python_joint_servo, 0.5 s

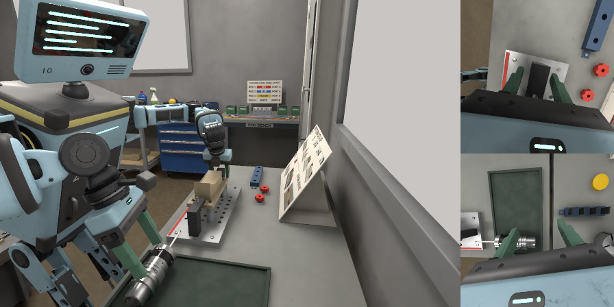R joints 120 71 -89 121 -98 79 40, 479 -329 191, 38 6 -92, 18 -98 1, 78. L joints 111 49 -97 112 -101 100 152, 453 291 85, 0 31 -95, 100 -1 -1, 54. Torso joints 451. Base. Camera 714 -667 508, -21 93 -32, 98 21 -2
right.servo_j([2.096, 1.245, -1.559, 2.116, -1.707, 1.380, 0.704])
right.gripper.move(0.078)
left.servo_j([1.935, 0.861, -1.689, 1.957, -1.759, 1.737, 2.659])
left.gripper.move(0.054)
torso.move(0.451)
base.move(0.000, 0.000, 0.000)

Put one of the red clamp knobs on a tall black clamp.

right.servo_j([2.096, 1.243, -1.559, 2.115, -1.707, 1.380, 0.704])
left.servo_j([2.055, 0.830, -1.598, 1.963, -1.697, 1.819, 2.343])
left.gripper.move(0.057)
